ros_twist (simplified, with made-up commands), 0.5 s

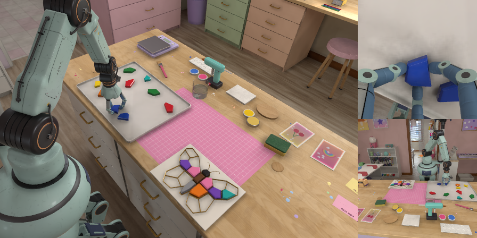R 347 250 19, 0 0 -100, 11 -99 0, 38, tips 0 -27 147, 24 14 147, -23 13 147. Base. Camera -37 -645 891, 47 52 -71, 75 -66 2

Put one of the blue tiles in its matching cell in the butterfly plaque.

twist: {linear: {x: 0.001, y: -0.007, z: 0.040}, angular: {x: 0.00, y: 0.00, z: 0.01}}
gripper: {position: 0.022}
thumb: {thumb_x: 0.000, thumb_y: 0.004, thumb_z: -0.001}
index: {index_x: -0.004, index_y: -0.002, index_z: -0.002}
middle: {middle_x: 0.004, middle_y: -0.002, middle_z: -0.002}
cmd_vel: {linear: {x: 0.000, y: 0.000}, angular: {z: 0.000}}
